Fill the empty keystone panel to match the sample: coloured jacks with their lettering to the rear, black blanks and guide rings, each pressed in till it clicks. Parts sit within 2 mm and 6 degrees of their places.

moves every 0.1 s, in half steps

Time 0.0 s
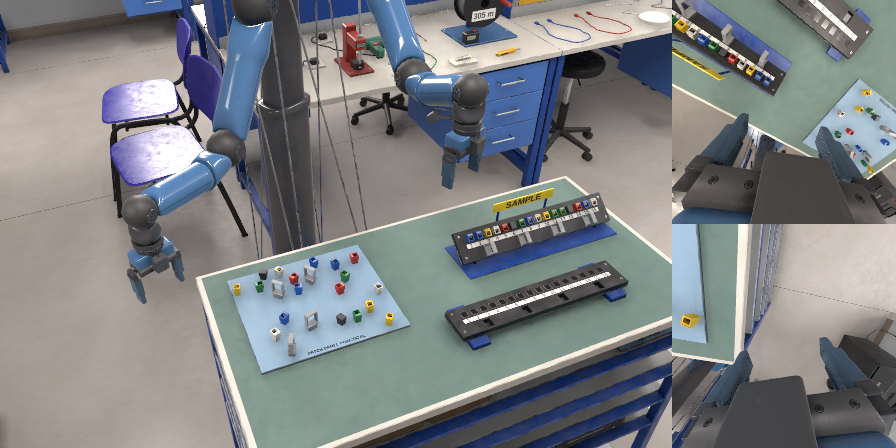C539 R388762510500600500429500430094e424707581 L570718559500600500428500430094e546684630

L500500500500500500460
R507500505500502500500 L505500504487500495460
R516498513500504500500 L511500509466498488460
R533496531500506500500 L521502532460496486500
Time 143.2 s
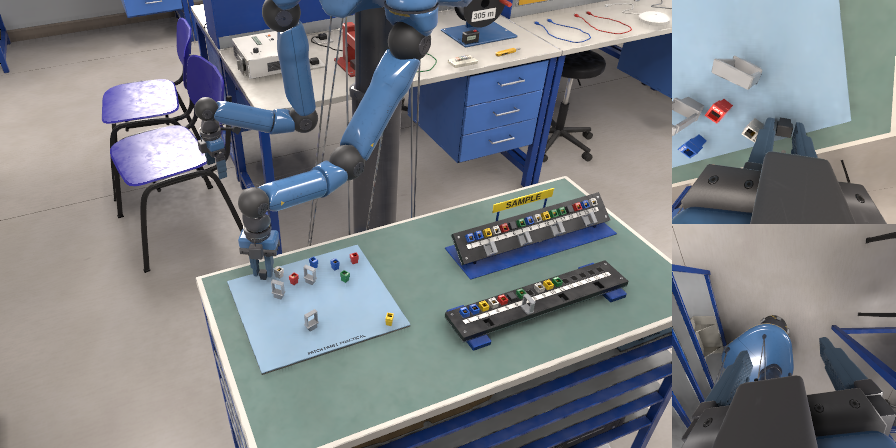C539 R389794688500600500448500585094e465754705 L444783546500600500401500512023e501732601

hold
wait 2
L500498500
L500494500
L500486500
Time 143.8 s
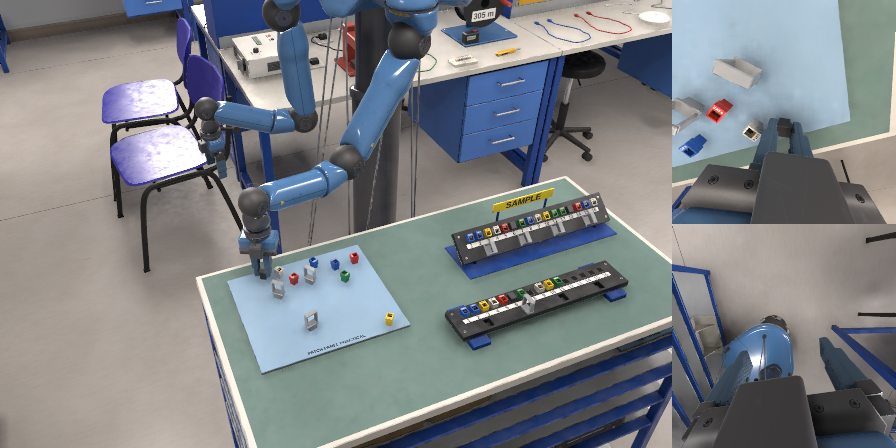C539 R389794688500600500448500585094e465754705 L444782545500600500401500512020e501732601

L500474500
L507464497498502502500
L518460491495504503500
L540464481493506505500
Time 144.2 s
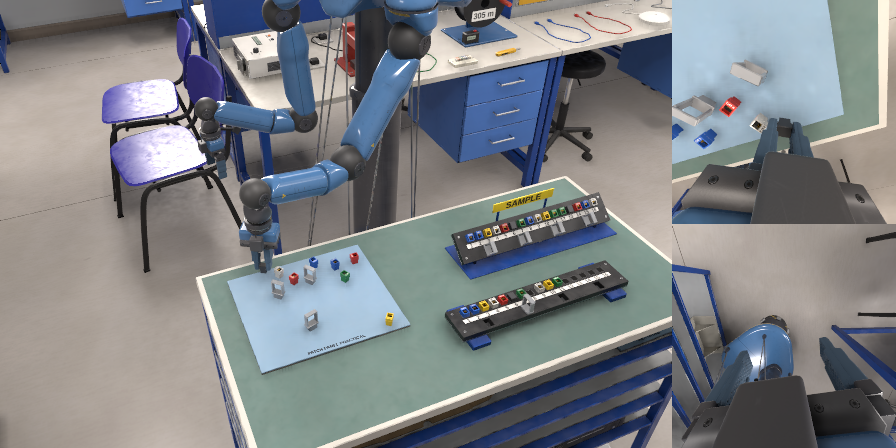C539 R389794688500600500448500585094e465754705 L445776545499600499401499513020e502733601

L564466469493510507500
L590470461491514507500
L607472458487516504500
L617480459487518502500
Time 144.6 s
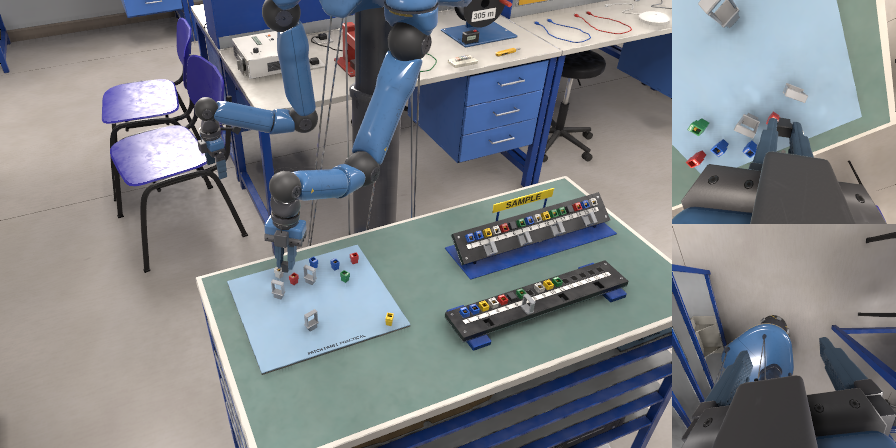C539 R389794687500600500448500585094e465754705 L464768536493599491403496523020e513738601

L620488462490518500500
L622496466490518496500
L623502473493518493500
L624506477495518491500
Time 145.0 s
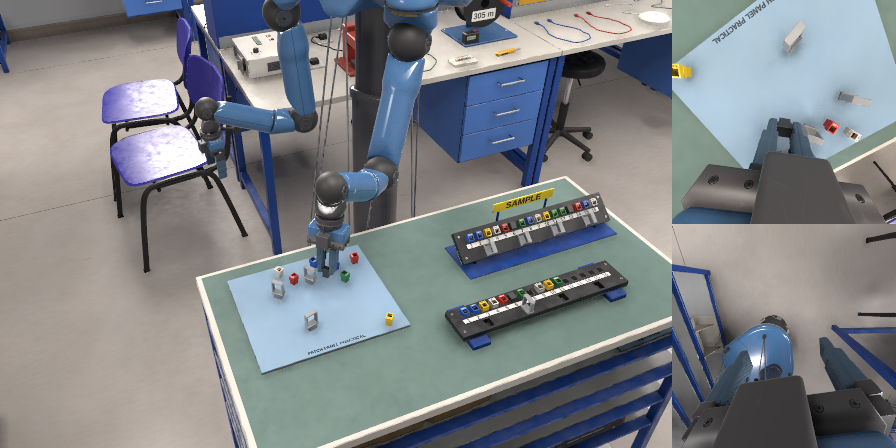C539 R389794688500600500448500585094e465754705 L490767529493599485407499537020e525743603

L625508479497518491500
L627510482497518491500
L626510486497518491500
L628508490497518491500
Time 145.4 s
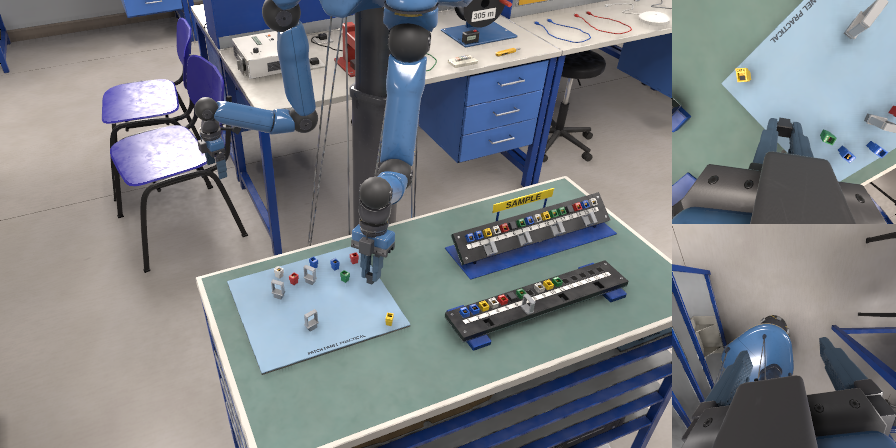C539 R389794688500600500448500585094e465754705 L518769525496599484413505550020e536746605

L627508492499518492500
L627508496500516490500
L626506498502516490500
L626504500502518490500
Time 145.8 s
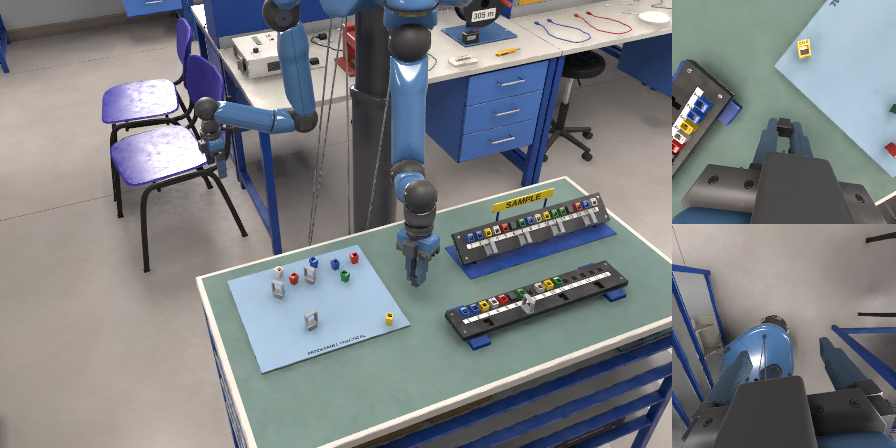C539 R389794688500600500448500585094e465754705 L546770524500599484421510561020e545747606

L628502502501518492500
L627500504503518492500
L627498506505518493500
L627496508505518493500
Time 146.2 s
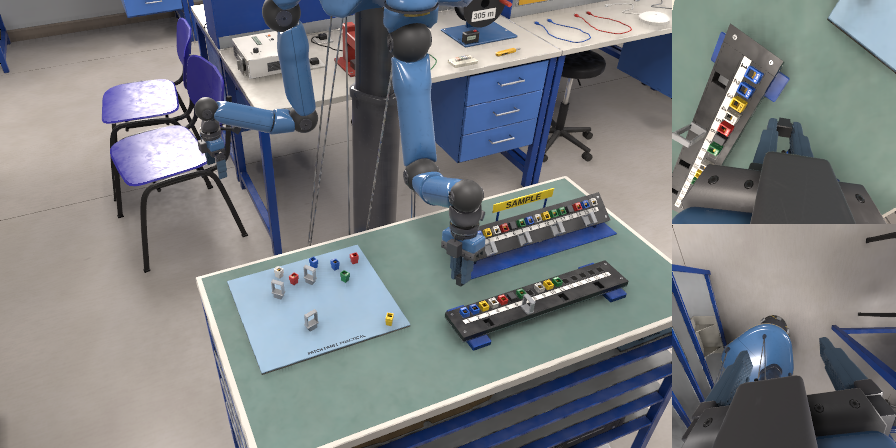C539 R389794688500600500448500585094e465754705 L571771525502599486430512570020e554745603

L627494508505518493500
L626494510505518495500
L626494514507518495500
L625494516509518497500
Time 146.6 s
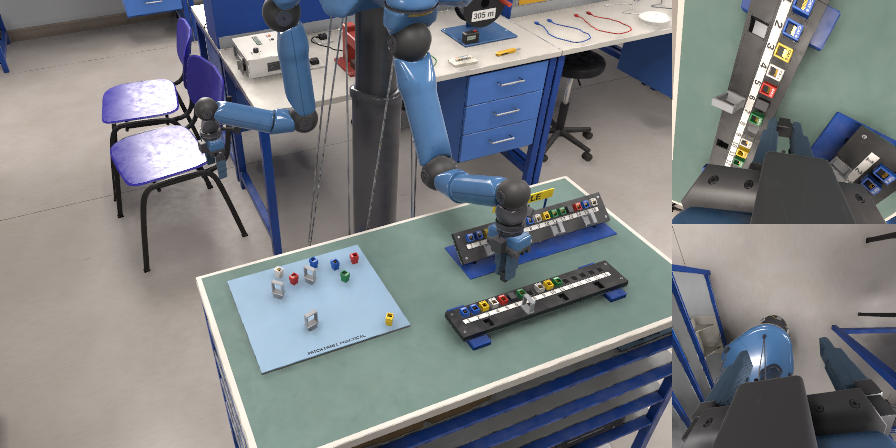C539 R389794688500600500448500585094e465754705 L602770527504599490442510581020e566741599

L623494515510518500500
L623496517510518502500
L622498519508518503500
L612502520508516503500
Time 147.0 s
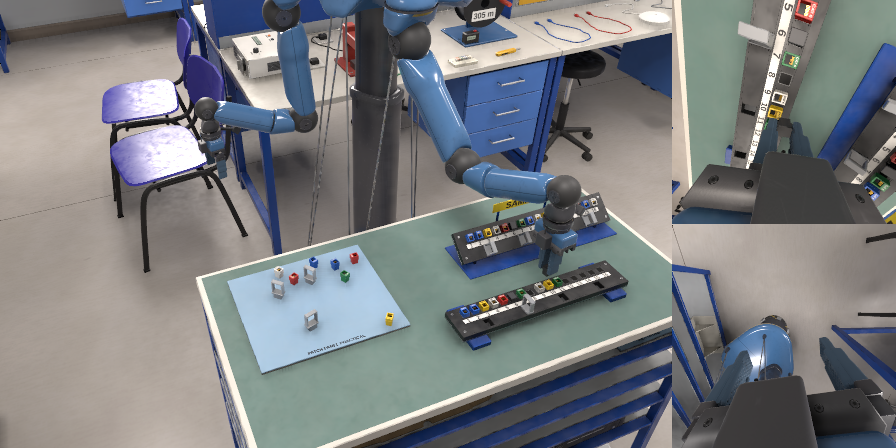C539 R389794687500600500448500585094e465754705 L629769531501600497454503589020e581731594

L593508516506514501500
L565514509502510500500
L540520505500506500500
L520520501
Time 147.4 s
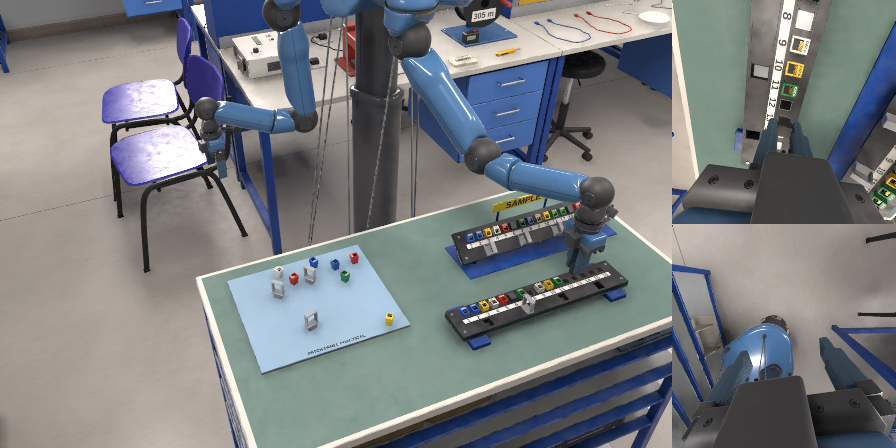C539 R389794688500600500448500585094e465754705 L645772534500600500462500592020e591723592

L506510501
hold
hold
L500500500
L500502500500502500500
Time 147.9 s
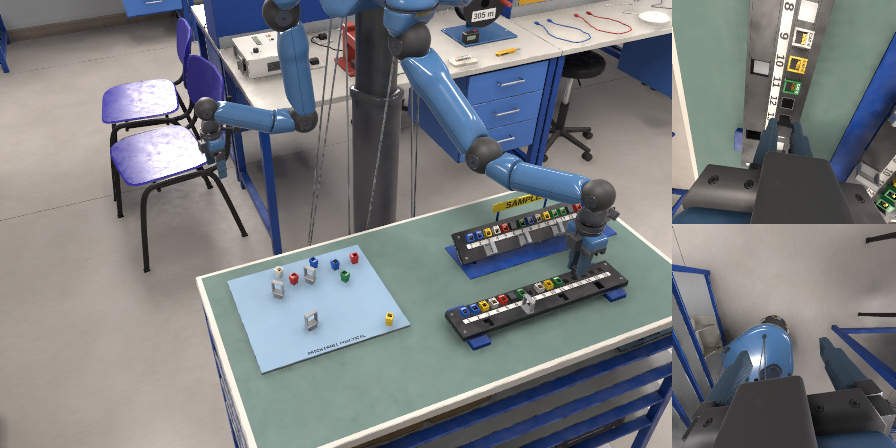C539 R389794688500600500448500585094e465754705 L646774534500600500462500592020e591723592

L500506500
L498510500
L498512500
L500512500
